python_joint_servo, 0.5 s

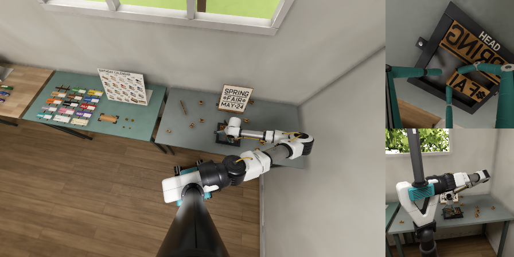R joints 64 87 -107 134 56 -63 166, 309 -393 6, -1 -1 -100, -34 -94 1, 43, tips 0 -26 171, 26 13 172, -25 13 172. Torso joints 464. Base. Camera 30 -25 1123, 35 -8 -93, -24 -97 -1
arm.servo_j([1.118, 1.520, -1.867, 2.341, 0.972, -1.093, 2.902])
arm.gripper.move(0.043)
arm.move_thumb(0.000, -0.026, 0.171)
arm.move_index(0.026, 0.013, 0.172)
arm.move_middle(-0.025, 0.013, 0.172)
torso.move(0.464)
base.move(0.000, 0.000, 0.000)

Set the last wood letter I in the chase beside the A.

arm.servo_j([1.126, 1.530, -1.856, 2.354, 0.986, -1.107, 2.895])
arm.gripper.move(0.052)
arm.move_thumb(0.000, -0.033, 0.174)
arm.move_index(0.029, 0.016, 0.175)
arm.move_middle(-0.029, 0.017, 0.174)
